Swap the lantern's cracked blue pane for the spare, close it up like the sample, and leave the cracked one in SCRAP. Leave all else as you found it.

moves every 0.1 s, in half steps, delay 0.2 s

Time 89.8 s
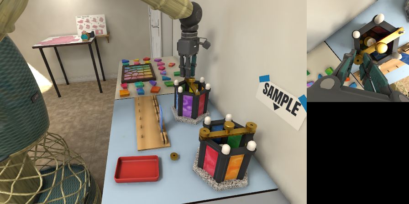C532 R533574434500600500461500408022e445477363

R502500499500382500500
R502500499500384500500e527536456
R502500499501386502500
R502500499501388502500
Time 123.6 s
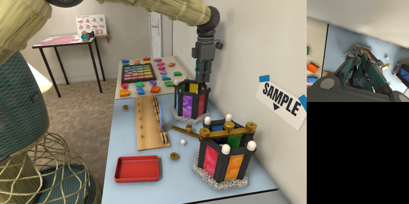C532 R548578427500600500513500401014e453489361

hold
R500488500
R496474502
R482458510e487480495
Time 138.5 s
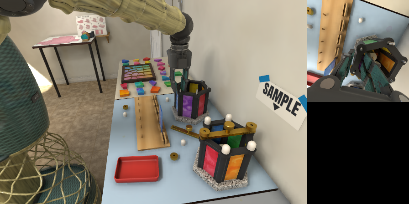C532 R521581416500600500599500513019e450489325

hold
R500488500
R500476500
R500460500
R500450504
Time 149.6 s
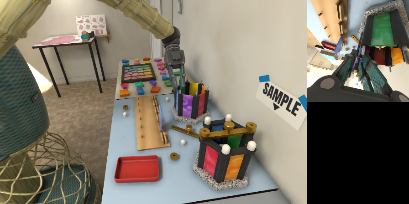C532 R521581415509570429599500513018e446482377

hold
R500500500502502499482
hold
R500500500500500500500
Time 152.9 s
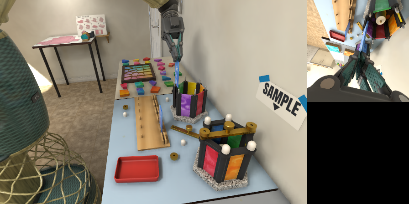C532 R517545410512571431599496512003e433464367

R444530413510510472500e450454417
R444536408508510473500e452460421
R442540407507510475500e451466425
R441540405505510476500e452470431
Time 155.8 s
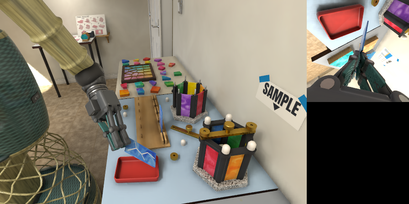C532 R473582339544557431571430488003e409448327

R500542500
R500546500e544526512
R500536500e536522504
R497526499
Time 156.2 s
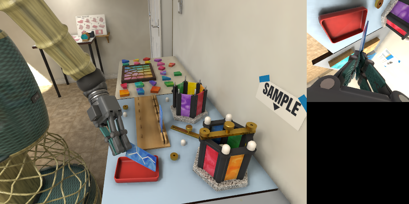C532 R473589339544557431571430488003e415451329

R498518501502500499530
R501510502
hold
hold
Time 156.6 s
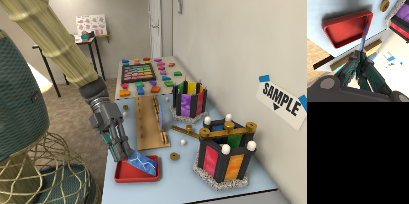C532 R473593339544557431570430487019e419454330

R498500501
R496510500
R490520498
R490526498
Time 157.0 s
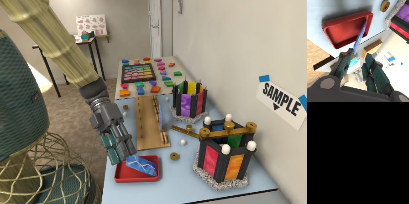C532 R472594339544557431570430487036e420454330

R491526499
R491526499e524520505
R489524500e521520504
R494516500e514512503
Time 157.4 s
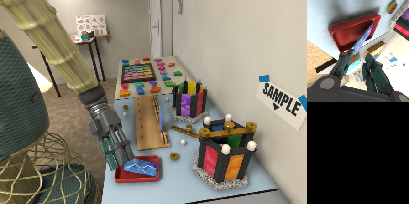C532 R470600338544557431570430487036e425458332

Re505504502
hold
hold
R487486501
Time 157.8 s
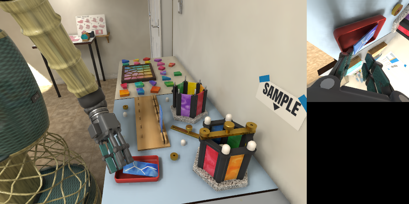C532 R470602338544557431570430487036e426459332

R477472503
R478456509e458470494
R488446514e450466490
R503438518500500504500e443462489
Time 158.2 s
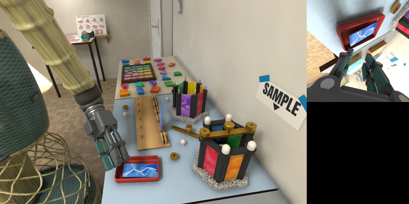C532 R466595339545557431570430487036e421455331

R516436528500498511500e445466488
R536442550500492522500e461478490
R553452571501486534500e484492494
R565462583500484541500e513506505
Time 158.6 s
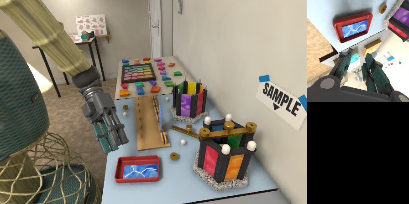C532 R470583346541561433577436489036e410448329

R569468588499482544500e534518518
R570472590495482541500e546524533
R569474588493484540500e553530543
R565478583489482541500e561536553
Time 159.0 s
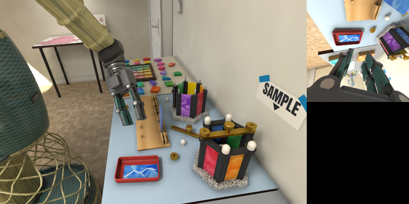C532 R484575365529571436593464501036e415451333

R558484577485480543500e561540557
R548492562488484533500
R537500547492490518500
R527508534495494509500
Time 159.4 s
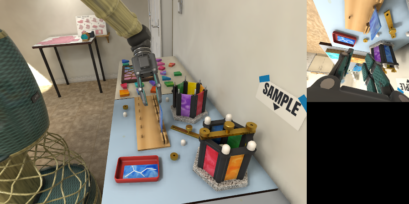C532 R497572381515572432599493514036e428459344

R520518526496496506500
R513524516497498503500
R505522507498498501500
R500512500
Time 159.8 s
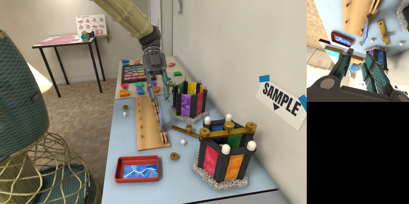C532 R502575387512571431598500517036e433464352

R497504499500500500500
hold
hold
hold
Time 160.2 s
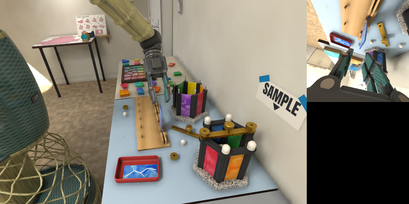C532 R502577387513571430598500518036e434464352

R501514502500504504482e515514500
R503528501499510507500e526526506
R504534500e523524508
R500528500
R496514502
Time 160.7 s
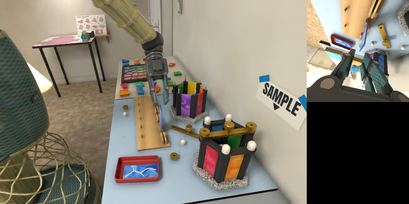C532 R502581387507571430599503514018e438468353

R498504501
hold
R500500500500500500482
hold
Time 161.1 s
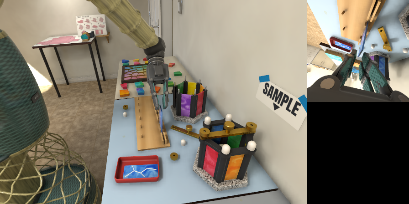C532 R502584387507571429599503513018e439469354

hold
hold
hold
hold
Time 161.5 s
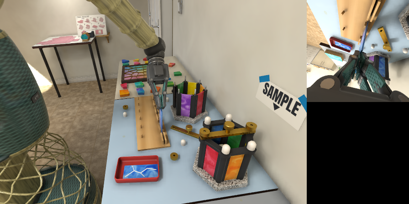C532 R502584387507571429599503513003e439469354

R500490500
R500480500
R501470502
R502460504
R506448508e484484494
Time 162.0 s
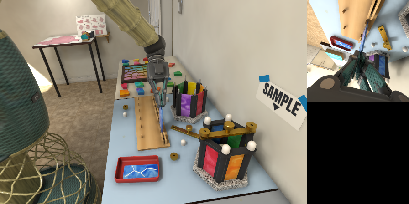C532 R502580387507571430599503514003e437467354

R511436515e483482496
R518430527e485484511
R524432542e488490524
R532432556499500498500e494496537
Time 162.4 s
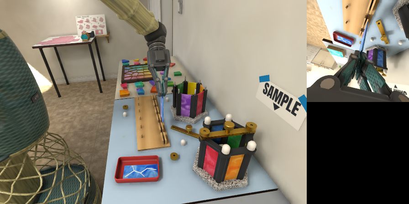C532 R505565392507571430599503513003e433463354

R536430561500498496500e496498543
R538432564e499502548
R537440563e504508550
R533456553499498498500e505510543
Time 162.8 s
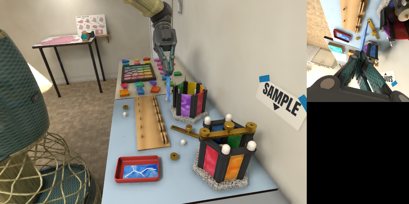C532 R513550405509571430599502514003e433463362

R527470543
R521484535499498498500
R518496532
R511512521
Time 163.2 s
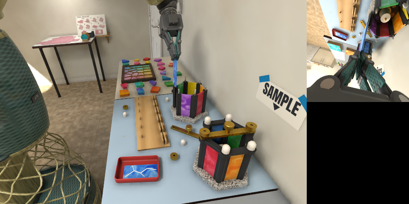C532 R518545413510571430599501515003e434466371

R506520508
R500514500
R499504498
hold
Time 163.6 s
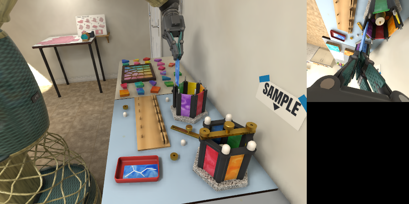C532 R520547416510571430599501515003e435468374

hold
hold
R498518501
R498534501e511512500
R501532502499500498500e510512498
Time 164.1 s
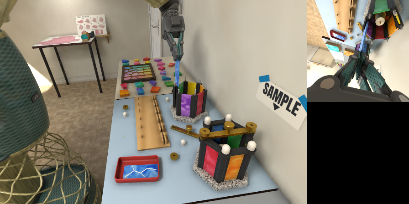C532 R519549416510571430599501515003e436468374

R502520499
R500514500
R498512501
R500508500
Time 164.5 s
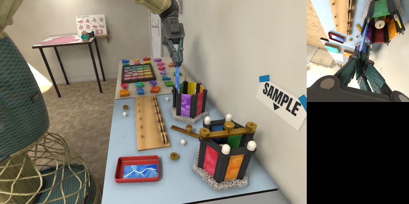C532 R520554416511570430599500515003e437470374

R500502500
hold
hold
R500512500
R500526500
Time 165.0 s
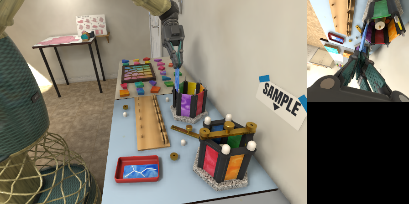C532 R520555416511570430599500515003e438471374

R500540500
R500546500
R500552500e518522501
R500556500e522526500
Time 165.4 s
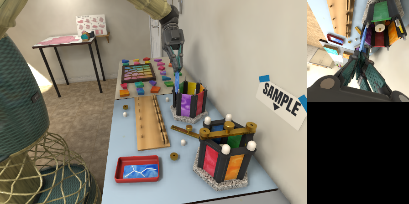C532 R520562416511570430599500515003e440473376

R500558500
R498554501
R498544501
R500532500
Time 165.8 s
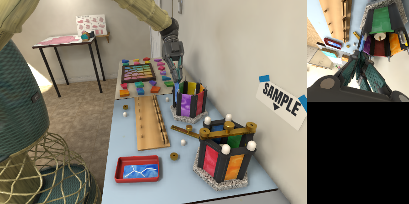C532 R520574416510570430599500515003e444479377

R500522500
R500516500
R498508501
hold
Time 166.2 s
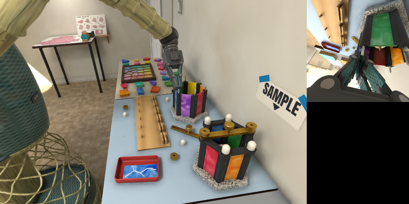C532 R520581416511570430599500515003e445481378

hold
hold
R501504502
R501502502501500502518
hold
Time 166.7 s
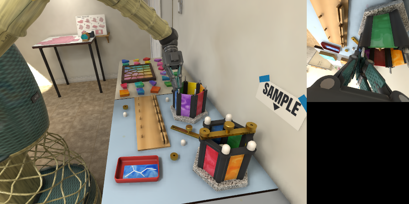C532 R520581416511570430599500515003e445481378

hold
hold
hold
R500498500
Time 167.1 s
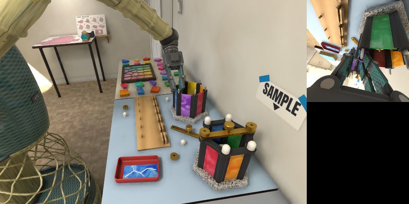C532 R520581416510571430599500515024e445481378

hold
hold
R500480500e498494490
R500460500500500500512
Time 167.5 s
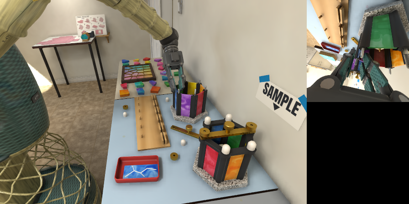C532 R520581416510571430599500515024e445481378

R499446498
R498444505502500499500
R501452528506500500500
R503466555514500503500e501504508
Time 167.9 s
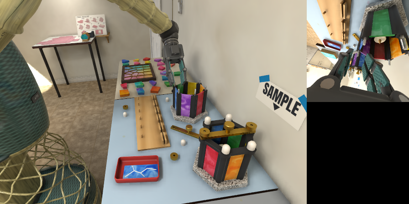C532 R520571416511571431599500515036e442476376

R506492582530502505500e517520495
R507518599546502507500e528530480
R507532605551500507500e532538484
R507544610549500508500e534546492
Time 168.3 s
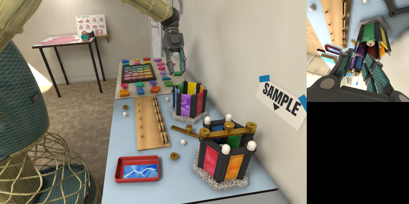C532 R521568433508585447599500514036e445479376

R508560607549502508500e538554488
R507576595548502506500e543560478
R504582568538502503500e538558477
R502582547528500504500
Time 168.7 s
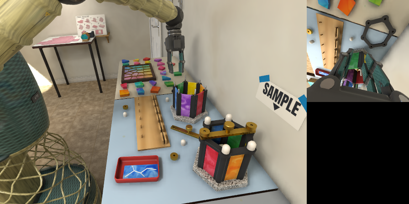C532 R522580455502598479599500513036e453491374

R500572530518500501500
R500560515515500500500
R498548505513500501500
R498544501510500502500
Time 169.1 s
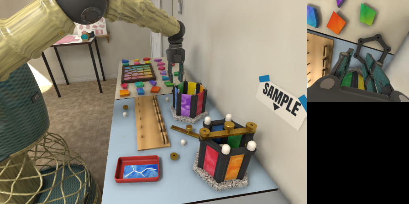C532 R523595462501600494599500513036e458500372

R499536503506500500500
R499526503504500500500
hold
R500504500
